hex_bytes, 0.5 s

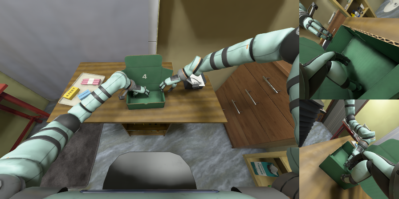R 95 464 355, -17 99 -1, -98 -17 -6, 24, tips 13 21 104, 18 58 105, 4 58 105. L -55 542 371, 0 99 14, -99 1 -11, 68, tips 12 1 104, 19 -81 105, 4 -79 105. Base. Head 0 48. Camera 1316, 0 84 53, 100 0 0

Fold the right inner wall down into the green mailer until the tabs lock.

7F97CB8FB800800800B2F8008008008008008008008008008057FE7FC8008008003188027F280E7EB812807800800800800800800800800
